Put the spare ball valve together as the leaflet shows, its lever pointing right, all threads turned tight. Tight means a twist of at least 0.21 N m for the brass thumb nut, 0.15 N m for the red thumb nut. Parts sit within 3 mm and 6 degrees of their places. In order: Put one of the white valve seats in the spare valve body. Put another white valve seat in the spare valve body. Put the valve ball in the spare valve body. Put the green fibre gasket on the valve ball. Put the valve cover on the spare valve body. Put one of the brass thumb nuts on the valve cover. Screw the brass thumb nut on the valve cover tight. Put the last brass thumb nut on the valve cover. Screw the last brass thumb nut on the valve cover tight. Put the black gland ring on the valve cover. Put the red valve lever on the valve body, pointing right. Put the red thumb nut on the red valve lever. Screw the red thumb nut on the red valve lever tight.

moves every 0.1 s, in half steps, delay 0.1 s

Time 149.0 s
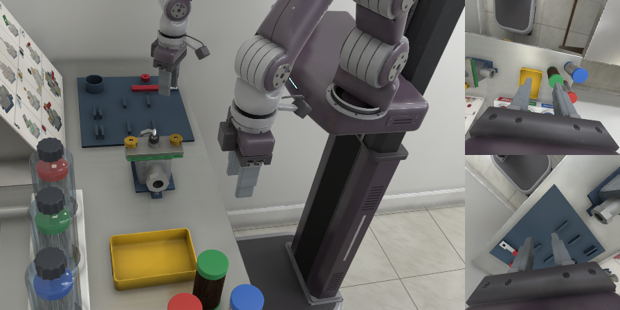C541 R487689529500600499479499402037e511567537 L525649402501600500526499403043e560542438

R508532616502442502500
R508534610504444500500
R506540592504454500500
R504544566502466500500
R502540538502482500500
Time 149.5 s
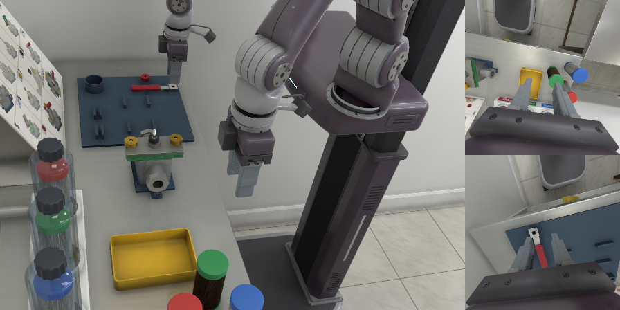C541 R488699554500600499524499403037e504574554 L525649402500600499526499403043e560542438

R502530516502494502500
R502516504
hold
R500498502500500500500
hold
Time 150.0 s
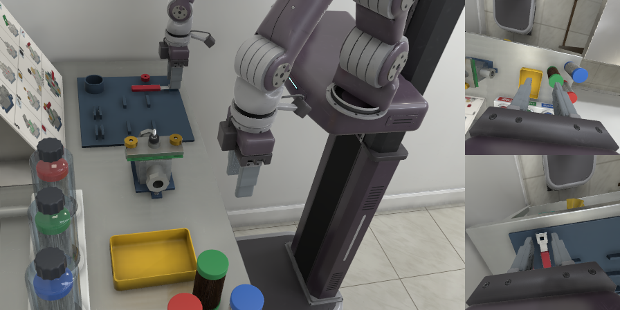C541 R488703556500600500527500404037e502578555 L525649402501600499526499403043e560542438

hold
R502500500
hold
R502500500
R502504500
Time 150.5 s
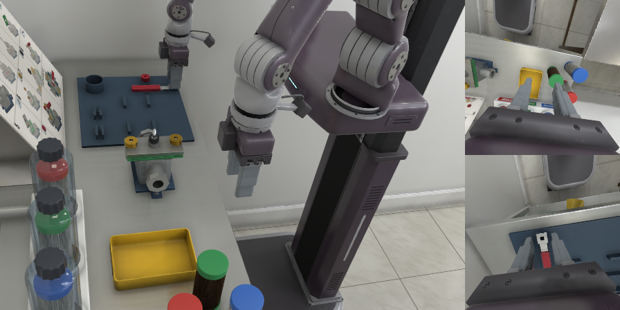C541 R488703556500600500527500404037e502578555 L525649402501600499526499403043e560542438

R502510502500502500500
R502518502500504500500
R502518502
R500514500
hold
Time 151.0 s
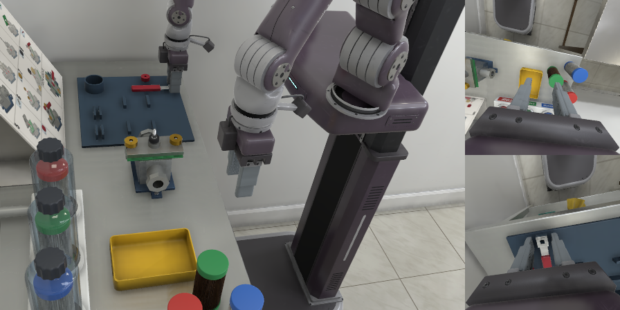C541 R488708556500600500525500403037e501582556 L525649402501600499526499403043e560542438

R502502500
hold
R502498502498500500463
hold
hold
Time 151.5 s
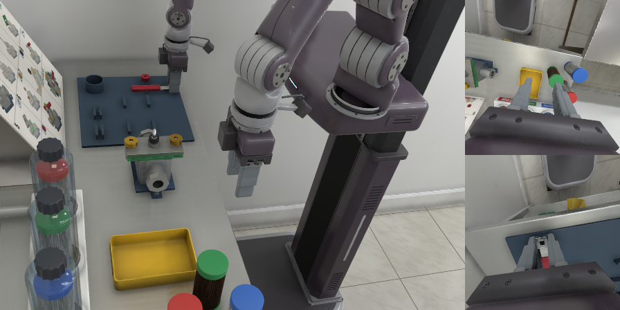C541 R488708556500600500525500403021e500582556 L525649402501600499526499403043e560542438

hold
hold
hold
hold
R502500500
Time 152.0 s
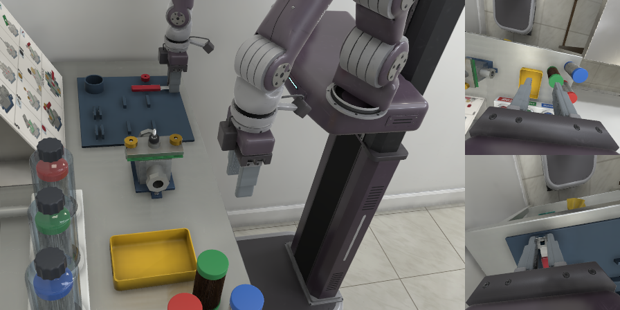C541 R488708556500600500525500403022e500582556 L525649402501600499526499403043e560542438

R502500498
hold
hold
hold
R502486498
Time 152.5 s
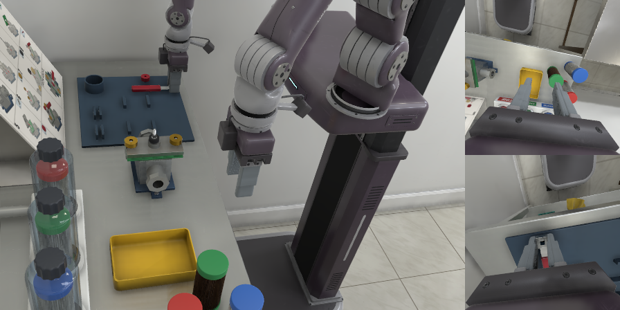C541 R489708556500600500525500403022e501582556 L525649402501600499526499403043e560542438

R500470496500502500500
R500448482500510500500
R500434462500520500500
R496438430500536500500
R496450402500550500500
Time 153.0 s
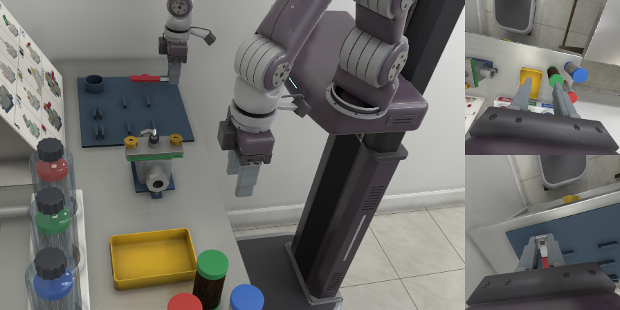C541 R488695548500600500510500400022e506571549 L525649402501600499526499403043e560542438

R494456384498558500500
R494458378496562500500
R494458378496562500500
R496458378498562500500
R496460380498564500500
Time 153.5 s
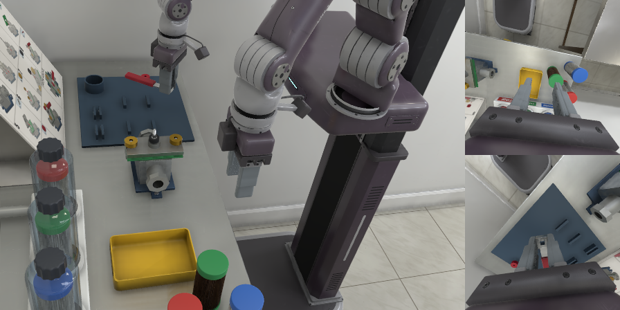C541 R486684516500600501455501411022e514564530 L525649402501600499526499403043e560542438

R496460378496564500500
R496460378496562500500
R494458380498562500500
R494460384498560500500
R496464392496556500500
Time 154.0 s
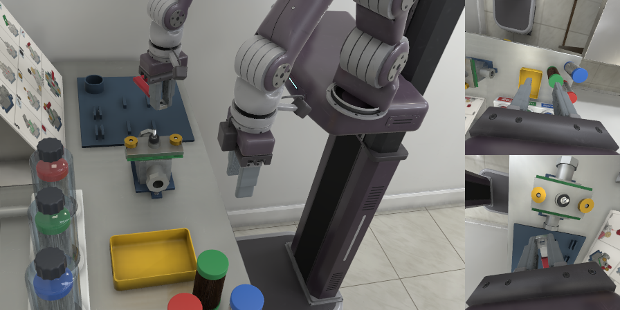C541 R484673484500600501414500450022e519565515 L525649402501600499526499403043e560542438

R498480412496546500500
R498498436498534500500
R498516466498520500500
R500524486
R500516498500504502500
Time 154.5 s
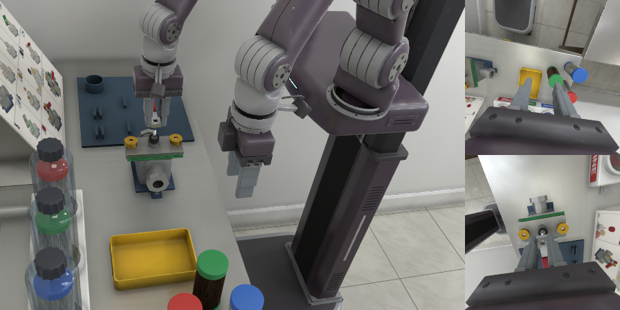C541 R483674469500600500403500474022e519571507 L525649402501600499526499403043e560542438

R500504502500502502500
R502500502
hold
hold
hold
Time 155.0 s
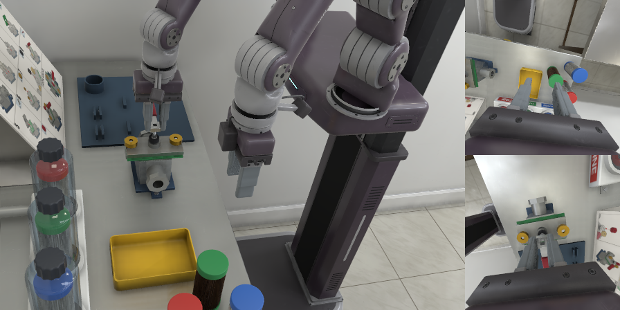C541 R483675469499600500403499475022e519572507 L525649402501600499526499403043e560542438

hold
R500496504
hold
R502498504
hold
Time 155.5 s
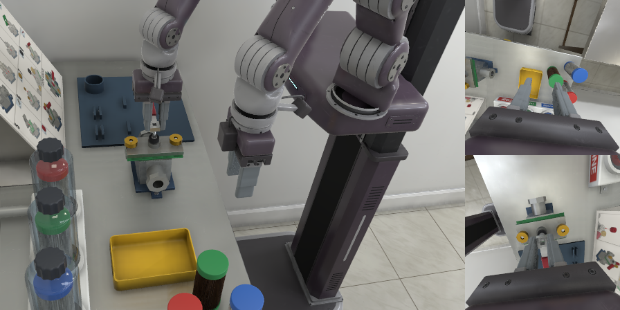C541 R483675469499600500403499475022e519572507 L525649402501600499526499403043e560542438

hold
R502500504500498500500
R502502504500492500500
R502506506500492498500
R502508504500496498500
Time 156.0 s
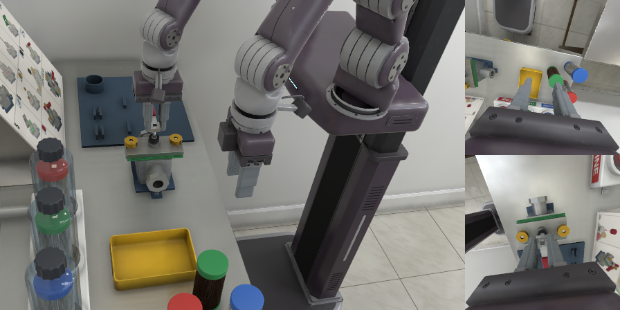C541 R483676469500600500404500471022e519572507 L525649402501600499526499403043e560542438

R502508504500498500500
R502508504
R502508504
R502508502
R500506502
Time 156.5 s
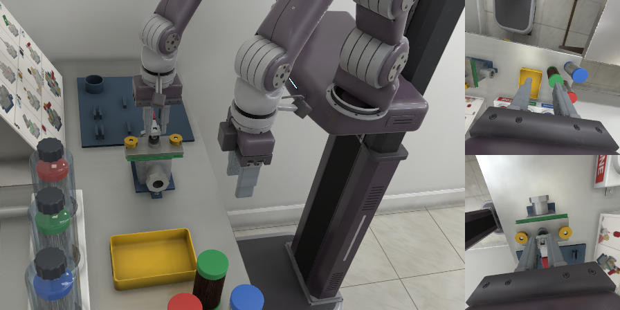C541 R483679470500600500404500470022e518574507 L525649402501600499526499403043e560542438

R500504502
R502504502
R502506502
R502508504
R502508504
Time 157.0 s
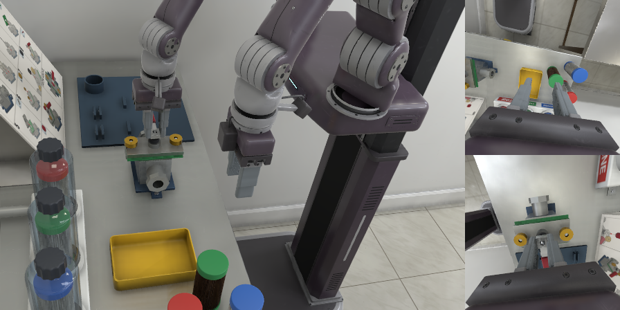C541 R483681469500600500404500470022e518576506 L525649402501600499526499403043e560542438

R502506502
hold
hold
hold
R502498502
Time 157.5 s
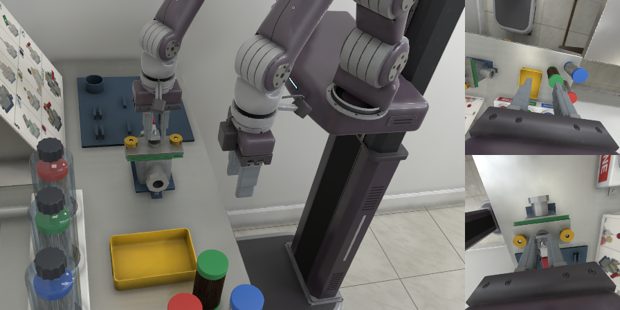C541 R483681469500600500404500470022e518576506 L525649402501600499526499403043e560542438

hold
hold
hold
R500498502500500500512
hold
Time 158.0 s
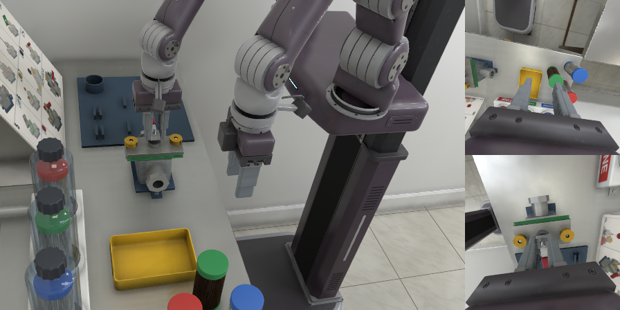C541 R483681469500600500404500470022e518576506 L525649402501600499526499403043e560542438

hold
hold
hold
hold
hold
